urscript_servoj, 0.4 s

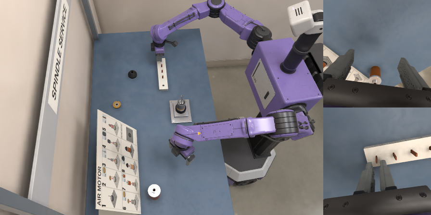R joints 95 62 79 84 -55 -101 59, 552 -394 55, 0 0 -100, 10 99 0, 16. L joints 146 13 14 82 3 -79 66, 570 246 194, 1 0 -100, -52 85 0, 94. Torso joints 722. Base. Camera 722 618 1354, -8 -46 -88, -98 18 0
servoj([1.6662, 1.0830, 1.3761, 1.4642, -0.9679, -1.7643, 1.0235]) # right
rq_move(212) # right
servoj([2.5408, 0.2236, 0.2382, 1.4243, 0.0479, -1.3860, 1.1576]) # left
rq_move(0) # left
set_torso([0.722])
set_base([0.000, 0.000, 0.0000])

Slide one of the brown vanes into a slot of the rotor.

servoj([1.6554, 1.0812, 1.3699, 1.4621, -0.9804, -1.7418, 1.0137]) # right
